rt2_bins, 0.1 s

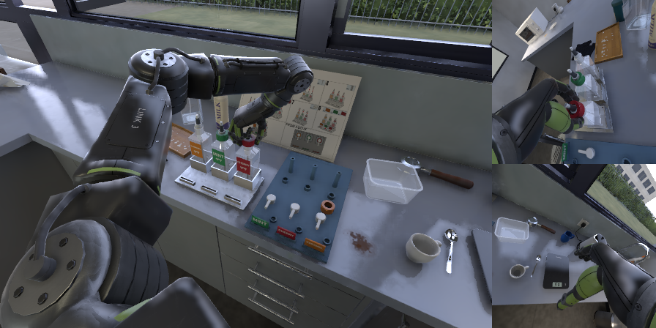R 586 -108 371, 0 0 -100, 100 0 0, 96, tips 15 -12 123, 21 106 124, 4 106 125, -13 107 122, -28 104 102. L 463 481 177, 0 1 -100, 69 -72 0, 31, tips 15 -23 125, 24 -70 126, 6 -69 126, -10 -40 66, -21 -40 59. Base. Head 48 41. Camera 82 64 577, 50 56 -66, 74 -67 0

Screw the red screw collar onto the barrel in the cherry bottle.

0 127 128 128 128 128 128 0 128 128 128 128 128 128 128 128 128 128 128 128 128 128 128 128 128 127 128 128 129 211 128 124 127 128 128 128 128 129 127 128 128 128 128 128 128 128 128 128 128 128
